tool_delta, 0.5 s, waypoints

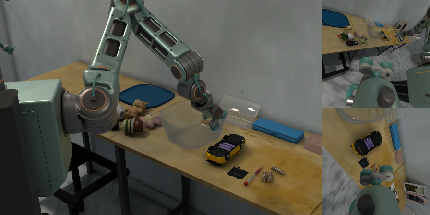R 157 696 1319, 48 79 37, 61 -61 50, 40. L -559 497 1546, 85 53 -3, 18 -35 -92, 40. Camera 901, -2 44 90, 100 5 0

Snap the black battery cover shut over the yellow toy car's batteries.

R455433627549503471500 L500500500
